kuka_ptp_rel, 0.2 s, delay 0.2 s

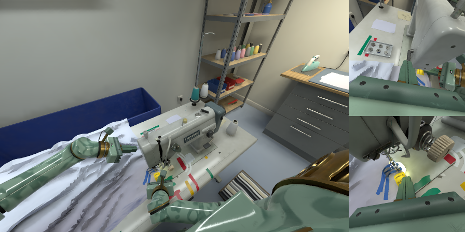R joints 5 11 -56 98 -12 -94 110, 375 -93 22, 69 -25 -68, -35 -94 0, 0. L joints 65 25 -85 74 -74 47 103, 505 -20 164, 1 -82 -58, -100 -5 5, 0. Torso joints 389. Base. Head -28 42. Camera 123 -39 673, 66 -35 -67, -47 -88 0

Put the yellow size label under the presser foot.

L: PTP_REL {A1 0.01, A2 -0.05, A3 0.00, A4 -0.07, A5 0.00, A6 0.02, A7 -0.02}
L: GRIP(5.0)
